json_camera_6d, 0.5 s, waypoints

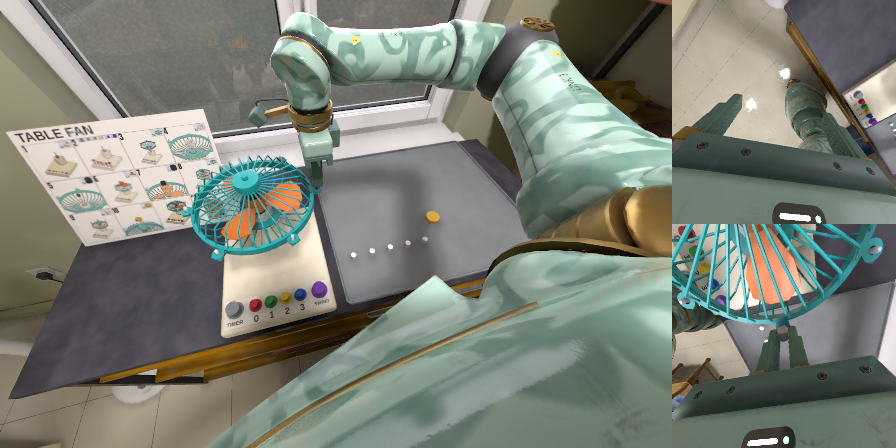R -41 -97 467, 0 58 82, -23 -79 56, 13. L -474 191 74, 1 58 82, 64 -63 44, 110. Base. Head -34 55. Camera 556, 0 -58 -82
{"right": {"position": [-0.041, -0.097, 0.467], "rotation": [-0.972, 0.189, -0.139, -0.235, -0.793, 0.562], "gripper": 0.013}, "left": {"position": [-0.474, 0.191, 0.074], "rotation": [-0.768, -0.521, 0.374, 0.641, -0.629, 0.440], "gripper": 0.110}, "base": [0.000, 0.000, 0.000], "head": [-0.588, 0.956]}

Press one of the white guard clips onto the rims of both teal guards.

{"right": {"position": [-0.040, -0.081, 0.488], "rotation": [-0.972, 0.189, -0.139, -0.235, -0.794, 0.561], "gripper": 0.000}, "left": {"position": [-0.474, 0.191, 0.074], "rotation": [-0.768, -0.521, 0.374, 0.641, -0.629, 0.440], "gripper": 0.110}, "base": [0.000, 0.000, 0.000], "head": [-0.587, 0.956]}
